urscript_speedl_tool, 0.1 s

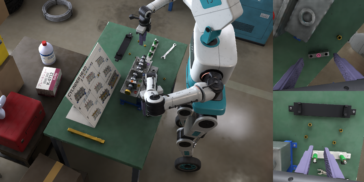R 106 1594 1474, 0 100 0, 43 0 90, 32. L 162 1666 980, 9 97 -23, 92 1 38, 90. Base. Camera 2517, 3 83 56, 100 -4 0

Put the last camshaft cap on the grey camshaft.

speedl(in_tool([0.000, 0.000, 0.000, 0.00, 0.00, 0.00]), a=5) # right
rq_move(190) # right
speedl(in_tool([0.014, 0.000, 0.028, -0.02, -0.03, -0.03]), a=5) # left
rq_move(75) # left
set_base([0.000, 0.000, 0.00])
